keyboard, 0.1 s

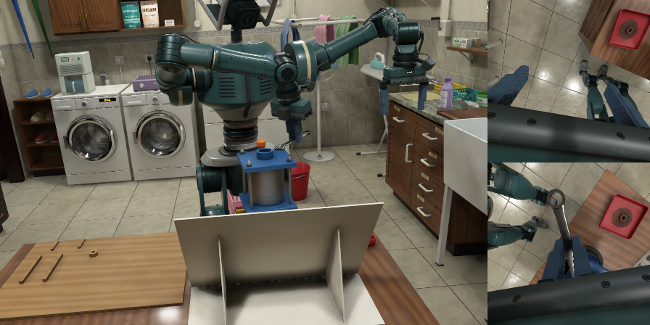R 132 359 1241, 14 97 19, 77 1 -64, 12. L 448 295 1260, 0 100 0, -97 0 -22, 110. Base. Camera 1463, -2 33 95, 100 6 0

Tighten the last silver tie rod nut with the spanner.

R> d4 s5 e4 x12
